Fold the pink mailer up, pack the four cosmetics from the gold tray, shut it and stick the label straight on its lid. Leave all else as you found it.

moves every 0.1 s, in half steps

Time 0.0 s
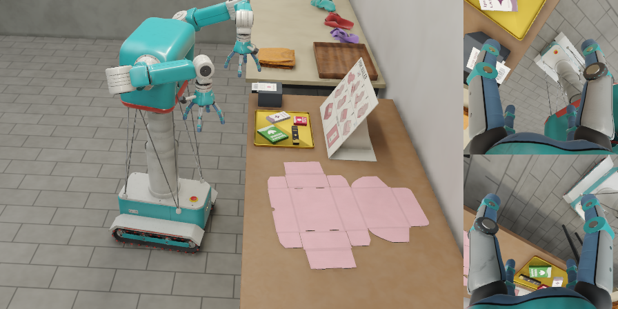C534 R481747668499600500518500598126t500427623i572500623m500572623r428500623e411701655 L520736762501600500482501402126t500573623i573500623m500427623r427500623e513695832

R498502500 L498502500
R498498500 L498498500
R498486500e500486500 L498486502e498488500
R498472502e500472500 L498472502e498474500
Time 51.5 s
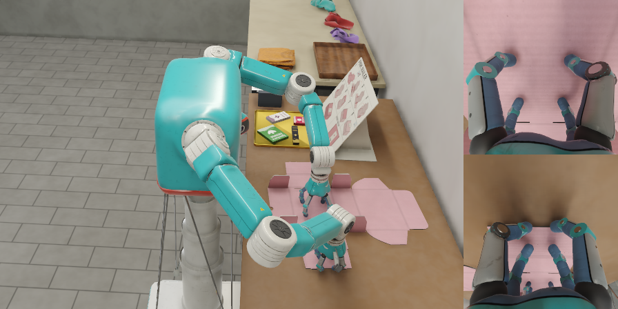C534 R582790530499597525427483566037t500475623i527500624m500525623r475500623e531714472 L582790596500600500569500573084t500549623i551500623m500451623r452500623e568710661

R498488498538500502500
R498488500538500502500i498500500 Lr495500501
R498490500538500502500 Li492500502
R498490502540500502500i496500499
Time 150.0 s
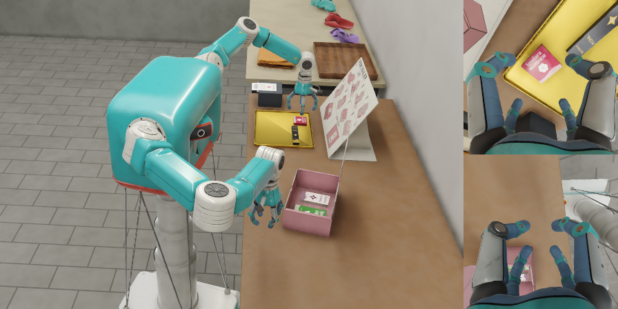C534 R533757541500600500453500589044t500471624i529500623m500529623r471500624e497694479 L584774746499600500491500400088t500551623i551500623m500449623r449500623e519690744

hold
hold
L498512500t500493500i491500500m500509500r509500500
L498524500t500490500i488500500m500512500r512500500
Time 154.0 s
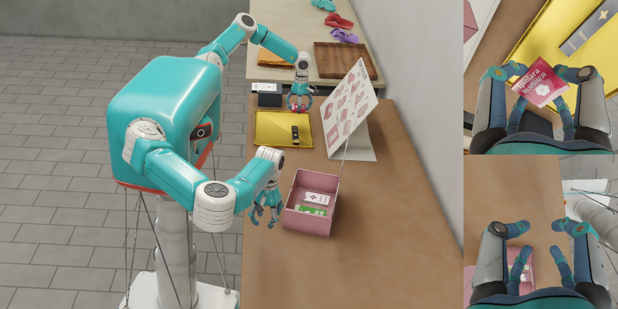C534 R533757541500600500453500589044t500471624i529500623m500529623r471500624e497693479 L580771744500600500488500401052t500531623i532500623m500466622r467500622e517686745

L499440442500520500500
L499466410500532500500
L500488390500538500500
L501496382500540500500
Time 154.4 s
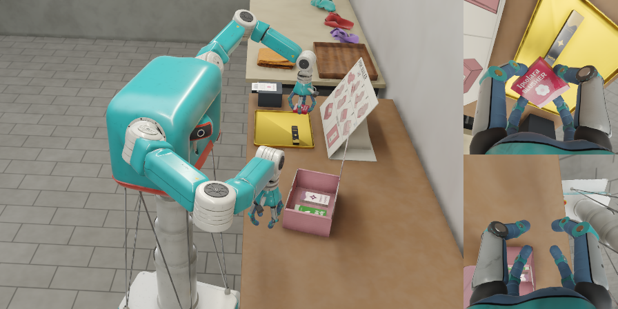C534 R533757541500600500453500589044t500471624i529500623m500529623r471500624e497693479 L581764724500600500464500407052t500531623i532500623m500466622r467500622e517683744

L501496382500542500500
L501496382500542500500
L499498380500542500500
L499498380498542500500
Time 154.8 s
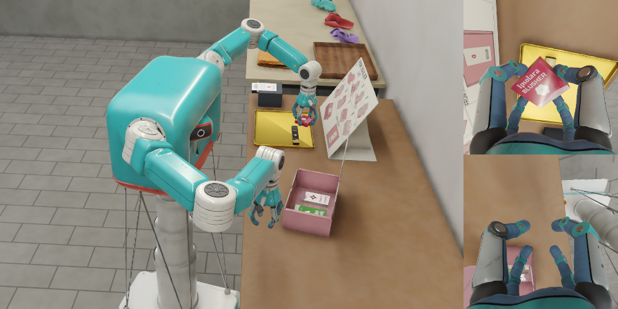C534 R533757541500600500453500589044t500471624i529500623m500529623r471500624e497693479 L581763697500600500436500423052t500531623i532500623m500466622r467500622e525690741

L499498382498542502500e560534463
L501496382500540500500e565536452
L501496380500540500500
L499498380500542500500
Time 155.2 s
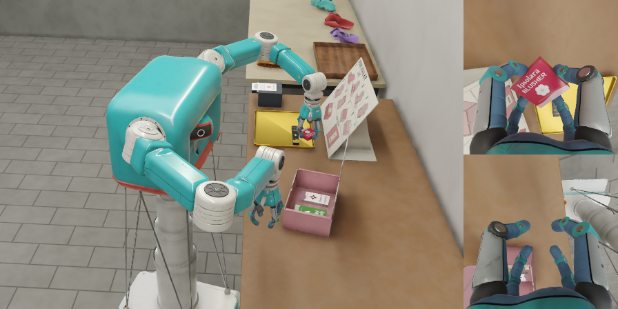C534 R533757541500600500454500589044t500471624i529500623m500529623r471500624e497693479 L582763671499600500416500446052t500531623i532500623m500466622r467500622e539699731

L499498382500542500500
L499496382498542500500
L501496382498542498500
L499496382500544498500
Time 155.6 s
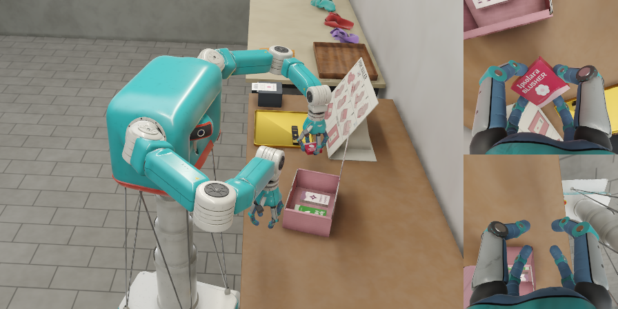C534 R533757541500600500453500589044t500471624i529500623m500529623r471500624e497693479 L582762645500600500403500476052t500531623i532500623m500466622r467500622e552705713

L497498382500548500500
L497498380500550500500
L497498382500552498500
L497498382498554498500
